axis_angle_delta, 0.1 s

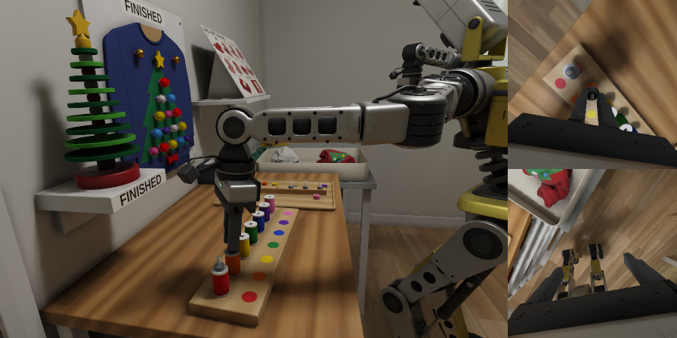R 306 -151 245, 0 0 -100, 0 -100 0, 110. L 139 762 91, 3 12 -99, 96 -29 0, 19. Base. Camera -279 989 356, 80 -54 -27, -58 -82 -5

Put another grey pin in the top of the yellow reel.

left position: 0.0 0.0 0.8; rotation: -0.03 0.79 -0.61 0.1
base: 0.0 0.0 0.0
